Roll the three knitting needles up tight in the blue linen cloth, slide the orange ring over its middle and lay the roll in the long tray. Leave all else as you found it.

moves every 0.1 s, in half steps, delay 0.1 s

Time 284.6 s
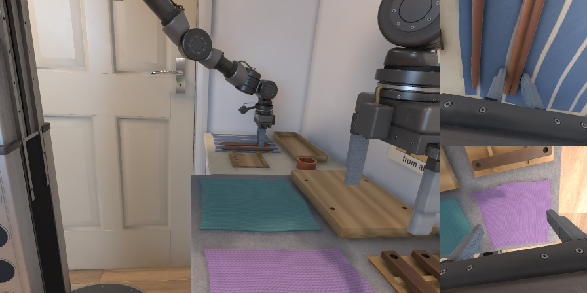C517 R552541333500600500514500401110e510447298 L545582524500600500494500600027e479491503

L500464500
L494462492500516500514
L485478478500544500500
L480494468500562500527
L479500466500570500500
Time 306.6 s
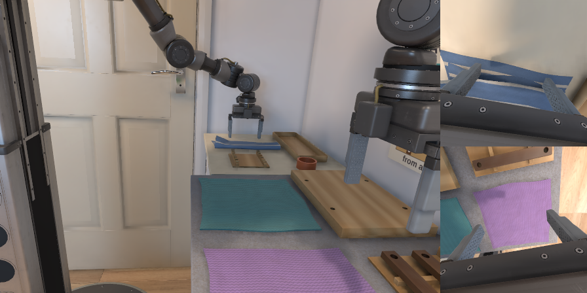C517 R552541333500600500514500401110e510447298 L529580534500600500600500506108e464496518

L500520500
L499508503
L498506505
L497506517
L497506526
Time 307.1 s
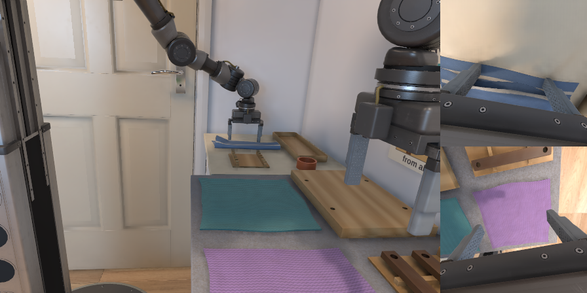C517 R552541333500600500514500401110e510447298 L529582535500600500600500506108e466495519

L496506533
L497506535
L496504524
L496498511
L498472501
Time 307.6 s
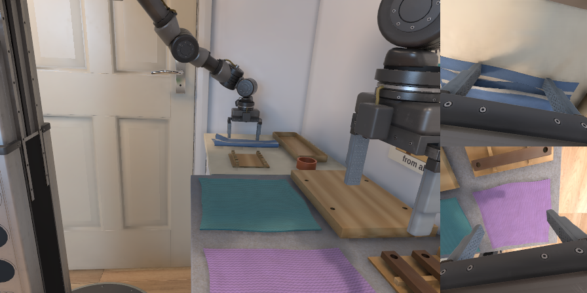C517 R552541333500600500514500401110e510447298 L529582541500600500600500506108e467492522

L499446494500500500500
L501450470
L502474445
L502498432e490528458
L505512437e494524461
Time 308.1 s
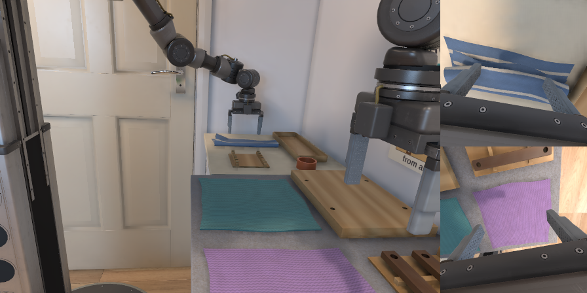C517 R552541333500600500514500401110e510447298 L529574532500600500600500506108e463497517

L503512461
hold
L499500498
hold
L500502500
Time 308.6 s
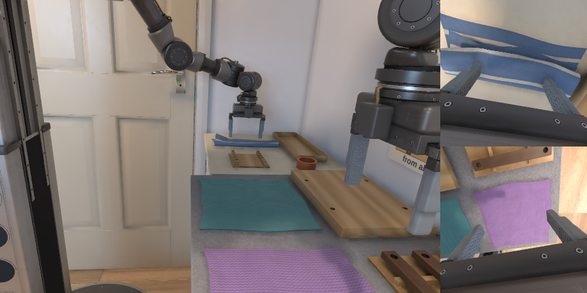C517 R552541333500600500514500401110e510447298 L530575527500600500600500506108e462499514

L501514497
L501526497
L501522497
L500512500
L500504496
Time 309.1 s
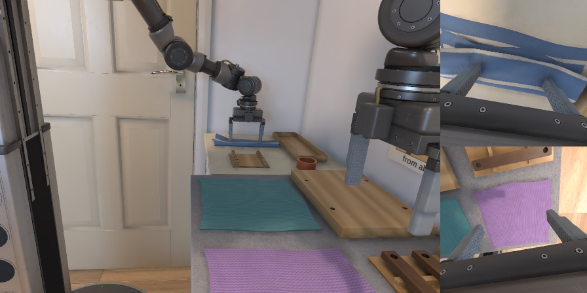C517 R552541333500600500514500401110e510447298 L530579527500600500600500506108e463499515

L499502489
L502502472
L502502454
L503502443
L501502444
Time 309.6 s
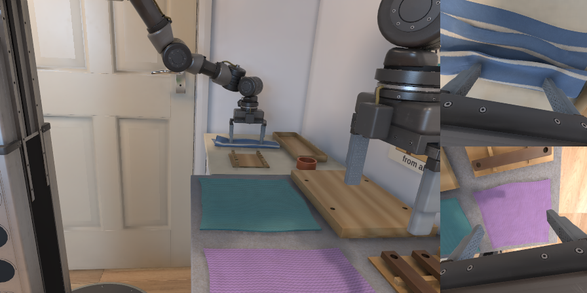C517 R552541333500600500514500401110e510447298 L530579518500600500600500506108e462501510

L503502443
L501502448
L500502464
L499498485
L501484497
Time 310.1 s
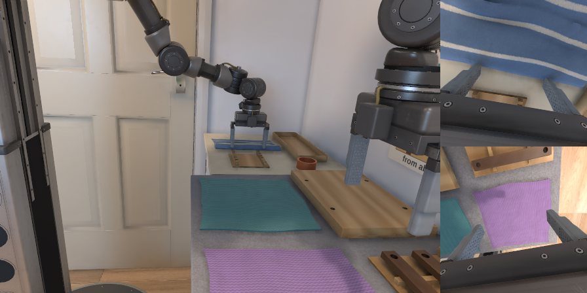C517 R552541333500600500514500401110e510447298 L531579508500600500600500506108e461503505

L499470507
L498474537
L494488561
L498496550
hold
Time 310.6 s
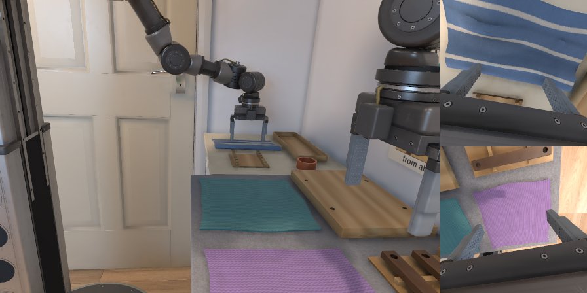C517 R552541333500600500514500401110e510447298 L530575517500600500600500506108e462502508

hold
hold
L499498498
hold
L499510503
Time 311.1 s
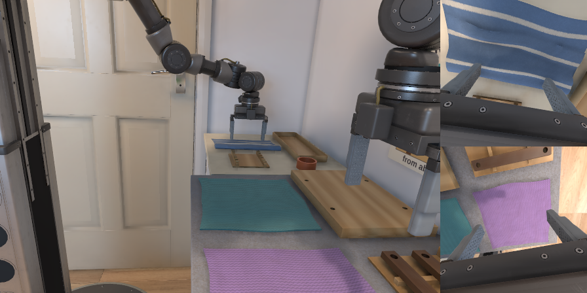C517 R552541333500600500514500401110e510447298 L530575517500600500600500506108e462502508

L499526503
L499530503
L500518500
L500506500
L500502496
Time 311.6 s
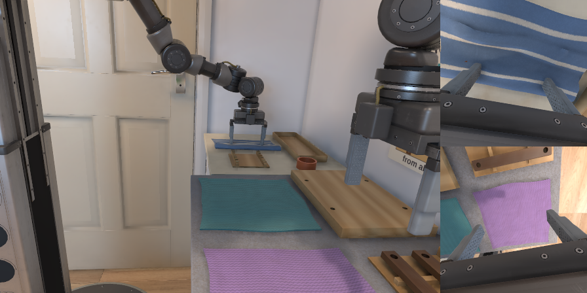C517 R552541333500600500514500401110e510447298 L530579517500600500600500506108e462501510

L501502484
L501502466
L503502452
L503502447
L502502445
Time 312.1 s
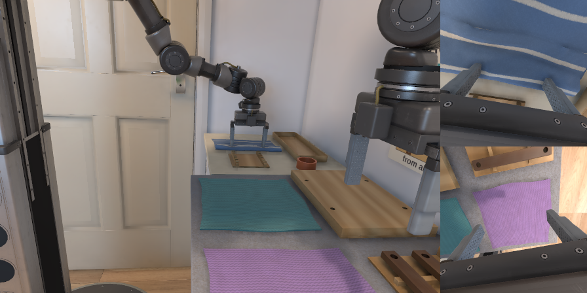C517 R552541333500600500514500401110e510447298 L531579508500600500600500506108e462503505

L503502447
L502502459
L500502478
L500494491
L500478500
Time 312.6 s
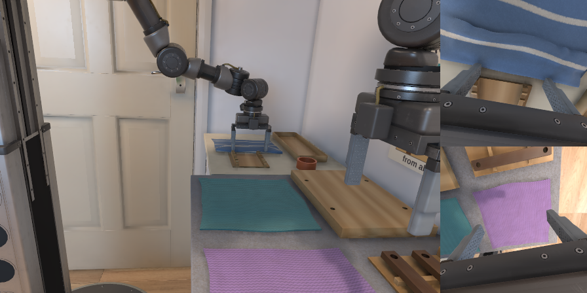C517 R552541333500600500514500401110e510447298 L531579499500600500600500506108e461505501

L498474523
L496486560e497496521
L495496589
L494500597
L493500599
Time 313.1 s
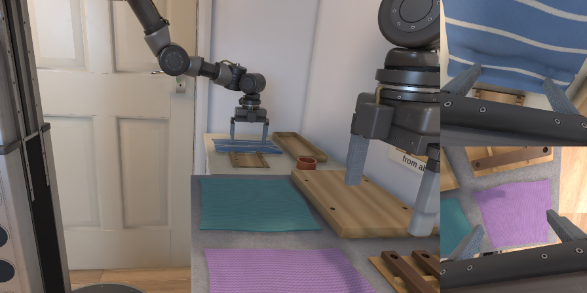C517 R552541333500600500514500401110e510447298 L531576516500600500600500506108e461502507

L493502595
L496512578
L497532548
L497536526
L498526510
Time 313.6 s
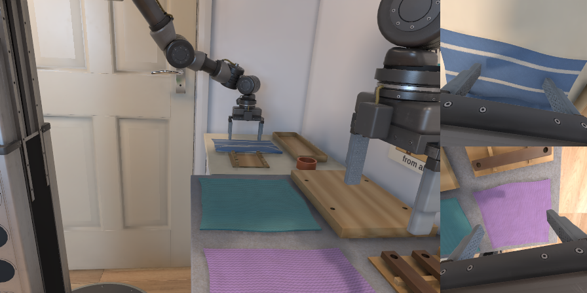C517 R552541333500600500514500401110e510447298 L529581533500600500600500506108e464496518

L501512502
L502506499
L499506498
hold
hold
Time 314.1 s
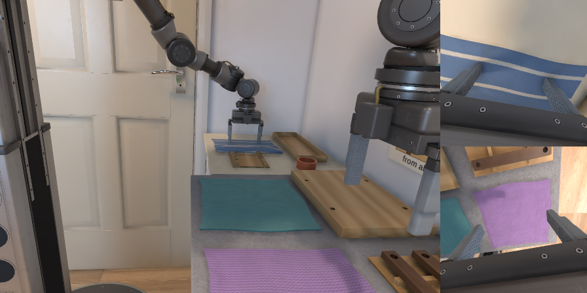C517 R552541333500600500514500401110e510447298 L530583533500600500600500506108e465496518

L500506487
L500506473
L500506464
L500506464
L500506464
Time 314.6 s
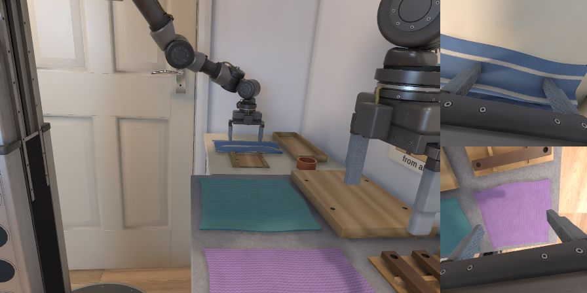C517 R552541333500600500514500401110e510447298 L530583527500600500600500506108e464498515

L500506464
L500506464
L500506464
L500506464
L500506464
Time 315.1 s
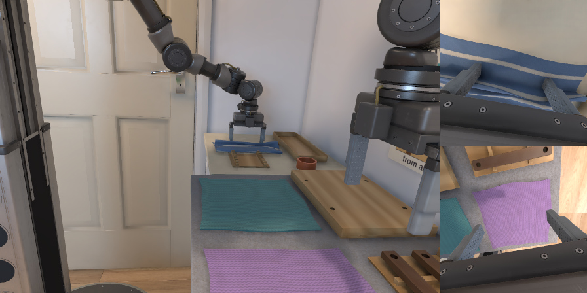C517 R552541333500600500514500401110e510447298 L531583519500600500600500506108e463500511

L500506464
L499506467
L497506477
hold
hold
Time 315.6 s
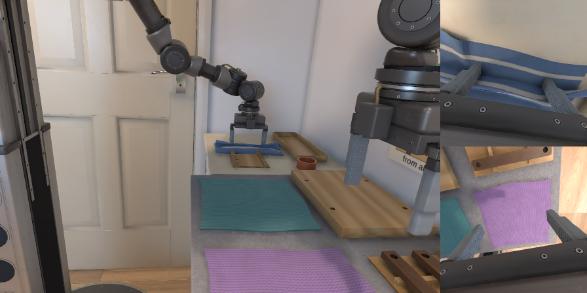C517 R552541333500600500514500401110e510447298 L531583513500600500600500506108e462502508

hold
L500506487
L500506478
L500506473
L499506476
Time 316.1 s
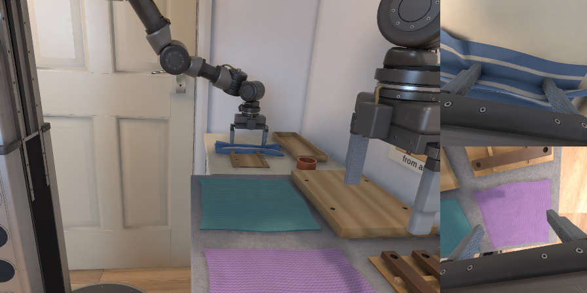C517 R552541333500600500514500401110e510447298 L531583510500600500600500506108e462502506

L498506483
hold
hold
hold
L496506520e496500504
L495506540
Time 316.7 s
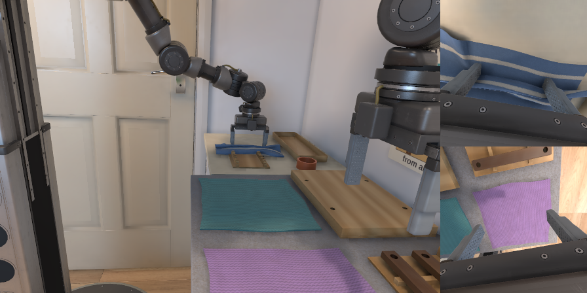C517 R552541333500600500514500401110e510447298 L531583508500600500600500505108e462503506

L494506552
L493506555
L493506555
L493506555
L495506554
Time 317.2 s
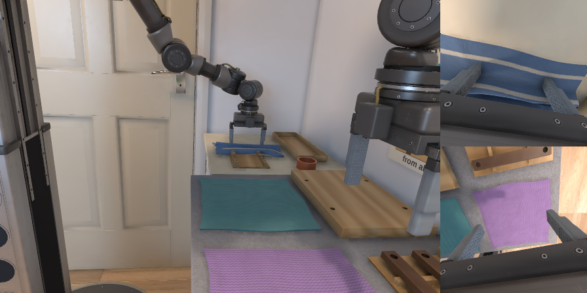C517 R552541333500600500514500401110e510447298 L530583522500600500600500505108e463499513

L495506554
L493506555
L494506552
L494504534
L497498513
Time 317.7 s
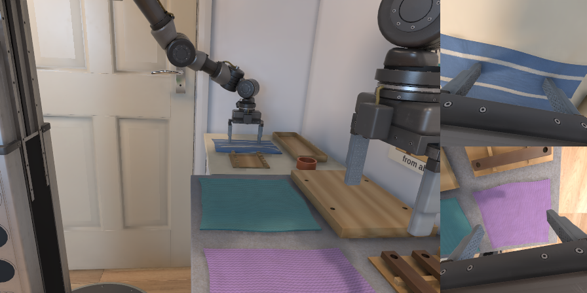C517 R552541333500600500514500401110e510447298 L530583535500600500600500506108e466495519

L498474501
L501452493
L502460468
L501482444
L500498455
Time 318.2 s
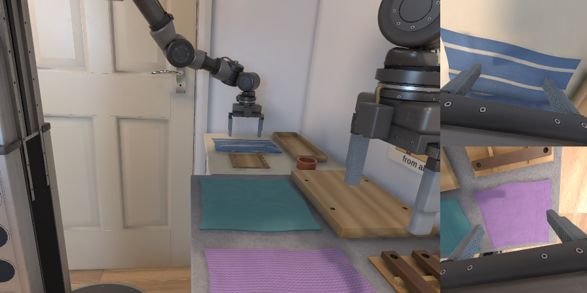C517 R552541333500600500514500401110e510447298 L530575531500600500600500506108e463498516

L503500483
hold
hold
L499522507
L498540514
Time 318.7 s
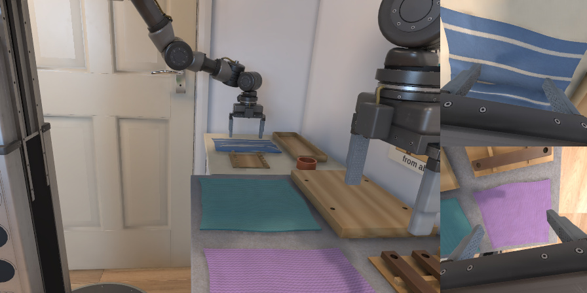C517 R552541333500600500514500401110e510447298 L530576527500600500600500506108e463498515

L498538514
L498524510
L500512504
L500506504
L496506515
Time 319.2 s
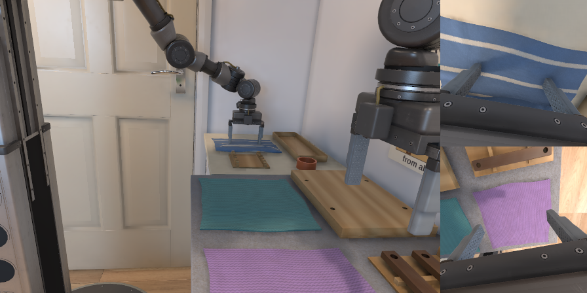C517 R552541333500600500514500401110e510447298 L530583530500600500600500506108e465497517

L496506529
L496506538
L496506538
L496504524
L497500508
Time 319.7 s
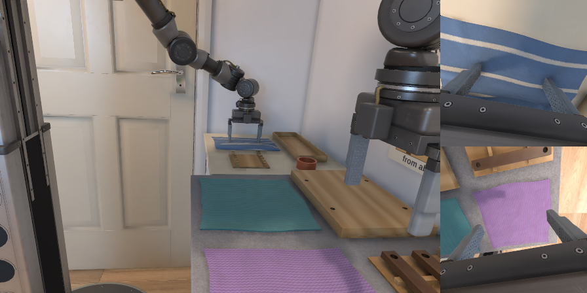C517 R552541333500600500514500401110e510447298 L529583537500600500600500506108e466493520

L498494492
L500488482
L503492465e488520479
L503502456
L501506462
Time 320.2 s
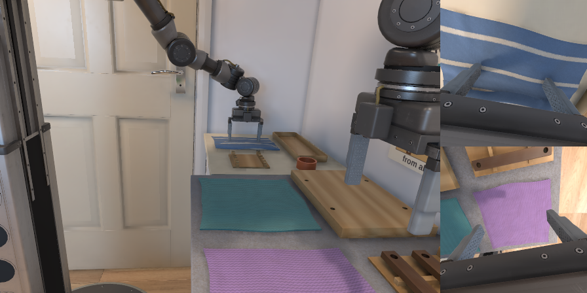C517 R552541333500600500514500401110e510447298 L529581532500600500600500506108e464497517

L503504474
L500504478
L501502475
L502500472
L502498472
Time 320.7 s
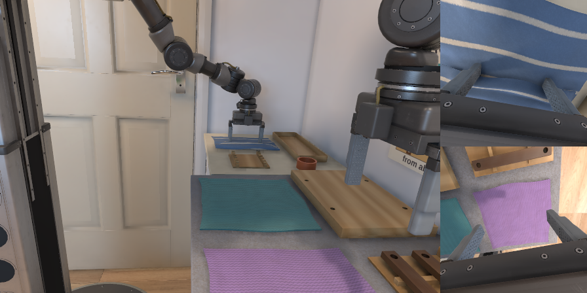C517 R552541333500600500514500401110e510447298 L530582524500600500600500506108e463499513

L501500470
L502500472
L502500472
L501500475
L500500482
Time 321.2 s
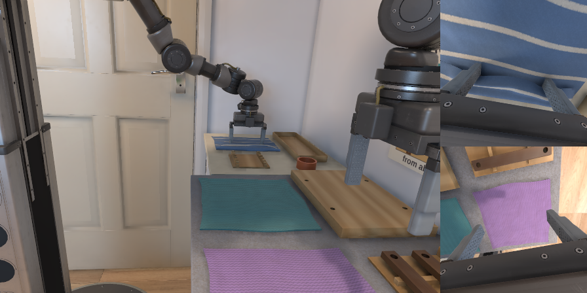C517 R552541333500600500514500401110e510447298 L530582517500600500600500506108e462501510

L499500494
hold
hold
hold
L501498506
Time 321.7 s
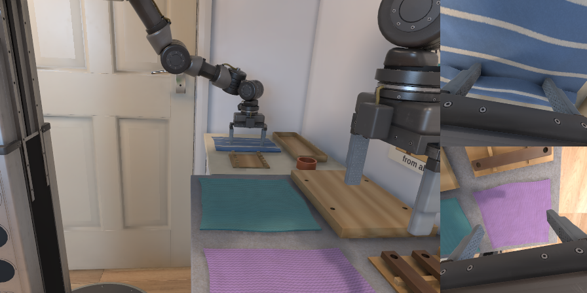C517 R552541333500600500514500401110e510447298 L530582515500600500600500506108e462502509

L501496515
L499494534
L497492553
L494496561
L495504558
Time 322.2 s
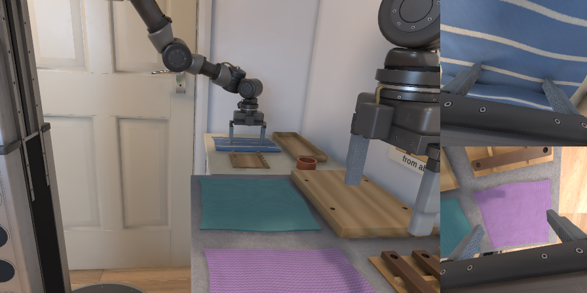C517 R552541333500600500514500401110e510447298 L530581524500600500600500506108e463499515

L499508538
L500510518
L499510503
L499506498
L498506487
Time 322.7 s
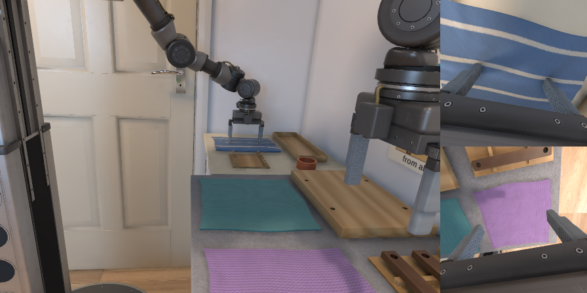C517 R552541333500600500514500401110e510447298 L530583531500600500600500506108e465496517

L501506475
L502506468
L500506464
L498506465
L499506467
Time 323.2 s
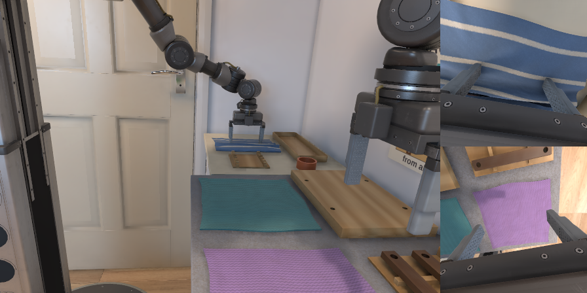C517 R552541333500600500514500401110e510447298 L530583525500600500600500506108e464499514

L501506466
L501506466
L499506467
L500506469
L500506478
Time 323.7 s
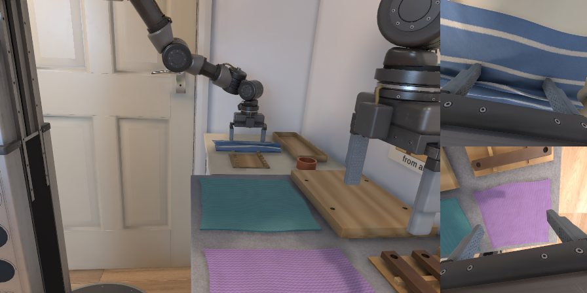C517 R552541333500600500514500401110e510447298 L531583517500600500600500506108e463501510

hold
hold
hold
L497502499
L496500497
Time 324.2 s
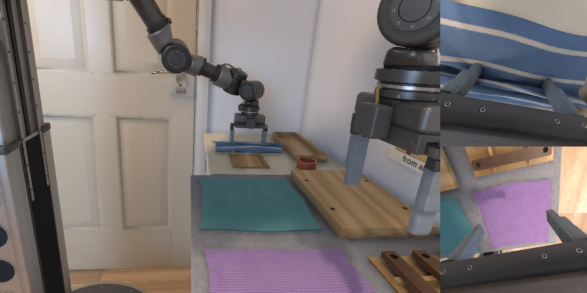C517 R552541333500600500514500401110e510447298 L531583515500600500600500506108e463501509

L498492496e493506490
L499486494
L502484490
L500488487
L501492484
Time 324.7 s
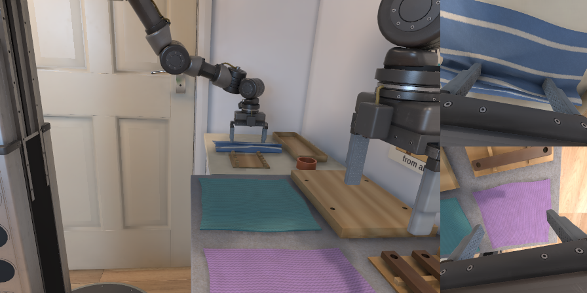C517 R552541333500600500514500401110e510447298 L531580513500600500600500506108e462502507

L500496482
L502498481
L500500478
L501502475
L501502475
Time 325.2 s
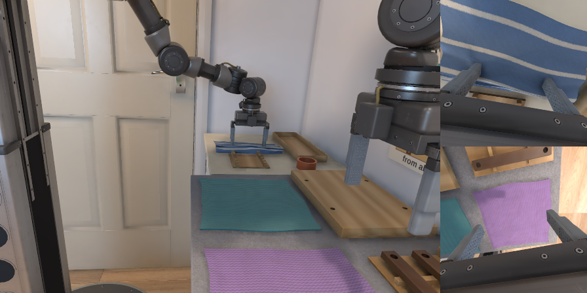C517 R552541333500600500514500401110e510447298 L531579507500600500600500506108e461504504

hold
L500502496
hold
hold
hold
